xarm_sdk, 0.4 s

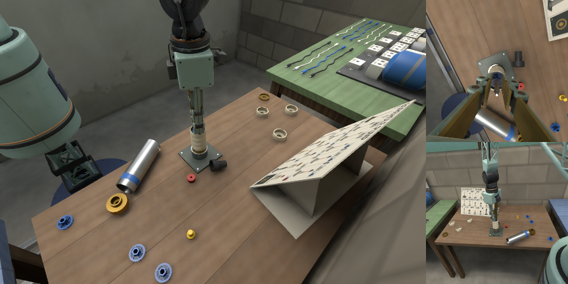R 406 -511 160, 0 0 -100, -49 -87 0, 25. Camera 136 -888 584, 44 50 -74, 75 -67 0
arm.set_servo_cartesian([406.4, -511.1, 159.8, 179.8, -0.2, -29.6])
arm.set_gripper_position(120)

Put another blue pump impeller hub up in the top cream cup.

arm.set_servo_cartesian([406.4, -511.0, 174.7, 179.8, -0.1, -29.5])
arm.set_gripper_position(142)
